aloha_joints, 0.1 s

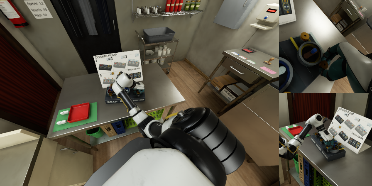R joints 21 4 91 -36 -112 82, 434 -360 105, 0 0 -100, -14 -99 0, 18, tips 14 30 124, 24 63 125, 6 63 125, -10 40 64, -21 39 58. Torso joints 444. Base. Head -40 50. Camera 51 -53 682, 49 -41 -77, -64 -77 0
[0.364, 0.068, 1.592, -0.632, -1.959, 1.436, 0.19, 0.014, 0.030, 0.124, 0.024, 0.063, 0.125, 0.006, 0.063, 0.125, -0.010, 0.040, 0.064, -0.021, 0.039, 0.058, 0.444, 0.000, 0.000, 0.000, -0.698, 0.872]

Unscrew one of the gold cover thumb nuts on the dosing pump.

[0.338, 0.073, 1.633, -0.619, -1.919, 1.359, 0.02, 0.018, 0.058, 0.114, 0.022, 0.049, 0.121, 0.006, 0.051, 0.120, -0.010, 0.040, 0.061, -0.020, 0.039, 0.056, 0.444, 0.000, 0.000, 0.000, -0.697, 0.872]
